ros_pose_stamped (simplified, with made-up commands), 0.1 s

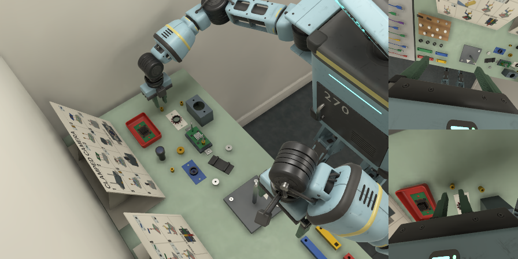R 428 -583 60, 0 1 -100, -100 0 0, 26. L 485 116 405, 0 0 -100, 0 -100 0, 110. Base. Camera 761 294 1208, -26 -50 -83, -81 58 -9
right_pose: {position: {x: 0.4285, y: -0.5828, z: 0.0599}, orientation: {x: -0.707, y: 0.708, z: 0.001, w: 0.003}}
right_gripper: {position: 0.0258}
left_pose: {position: {x: 0.4853, y: 0.1159, z: 0.4054}, orientation: {x: -1.000, y: -0.001, z: -0.002, w: 0.001}}
left_gripper: {position: 0.1100}
base: {forward: 0.0000, left: 0.0000, turn_left: 0.000}

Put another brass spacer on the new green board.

right_pose: {position: {x: 0.4296, y: -0.5873, z: 0.0453}, orientation: {x: -0.707, y: 0.708, z: -0.002, w: 0.002}}
left_pose: {position: {x: 0.4852, y: 0.1161, z: 0.4053}, orientation: {x: -1.000, y: -0.001, z: -0.002, w: 0.001}}
base: {forward: -0.0001, left: 0.0000, turn_left: 0.000}
